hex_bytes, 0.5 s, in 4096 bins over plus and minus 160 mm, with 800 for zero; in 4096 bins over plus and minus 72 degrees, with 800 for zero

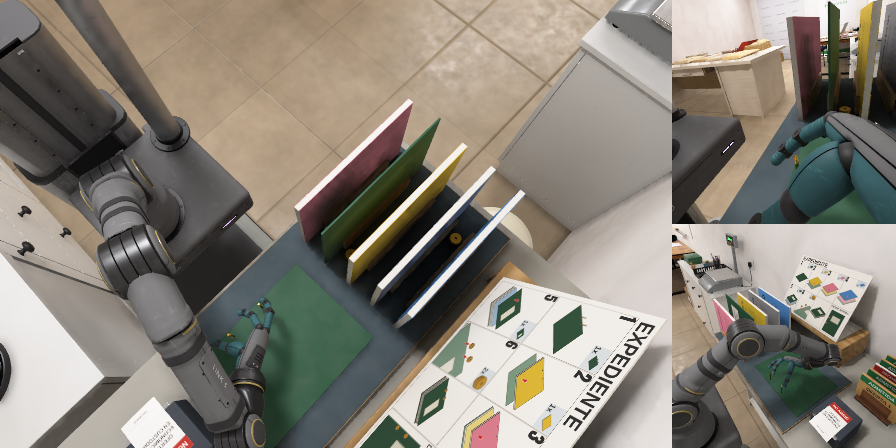R -186 901 92, -57 60 57, 71 0 71, 79, tips 13 -15 102, 18 54 105, 3 100 103. Base. Camera 1833, 0 95 30, 100 0 0

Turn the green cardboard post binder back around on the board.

7A87F286A80182980103E800800800800800800800800800800800800
